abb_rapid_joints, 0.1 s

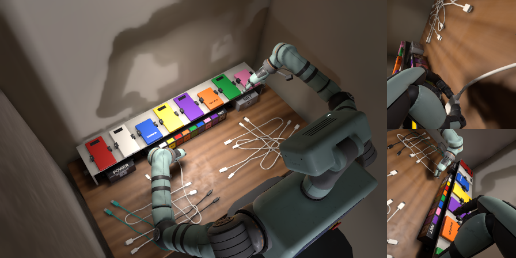R joints 41 54 -16 93 120 -102 -16, 497 -268 1046, 8 -2 -100, 25 97 0, 61, tips 13 -11 103, 13 89 104, 5 37 62. L joints 30 26 -27 81 83 -75 -52, 498 120 828, 30 0 -95, 0 100 0, 5, tips 15 -27 90, 16 -51 91, 5 -38 52. Torso joints 317. Base. Camera -61 446 2074, 44 -32 -84, -56 -83 2
T_ROB_R: MoveAbsJ [41.2,54.0,-16.4,92.8,119.9,-101.7,-15.9], vmax, fine, tool0;
T_ROB_R: g_MoveTo 60.8;
T_ROB_R: Set_thumb [12.7,-10.6,103.2];
T_ROB_R: Set_index [13.2,88.8,103.9];
T_ROB_R: Set_middle [5.4,36.7,62.4];
T_ROB_L: MoveAbsJ [30.2,25.6,-27.4,81.3,82.8,-74.6,-52.0], vmax, fine, tool0;
T_ROB_L: g_MoveTo 5.0;
T_ROB_L: Set_thumb [14.7,-26.8,90.2];
T_ROB_L: Set_index [15.7,-51.3,91.4];
T_ROB_L: Set_middle [5.1,-37.6,52.4];
Set_torso [317.4];
Set_base [0.0,0.0,0.0];

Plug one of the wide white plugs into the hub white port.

T_ROB_R: g_MoveTo 60.5;
T_ROB_R: Set_thumb [12.6,-10.3,103.3];
T_ROB_R: Set_index [13.8,89.0,104.3];
T_ROB_R: Set_middle [5.4,36.7,62.5];
T_ROB_L: MoveAbsJ [30.6,25.7,-26.2,79.3,83.3,-73.3,-53.7], vmax, fine, tool0;
T_ROB_L: g_MoveTo 0.0;
T_ROB_L: Set_thumb [15.2,-32.4,87.7];
T_ROB_L: Set_index [16.1,-45.7,89.0];
T_ROB_L: Set_middle [5.1,-37.6,52.3];
Set_base [-0.1,0.1,0.0];
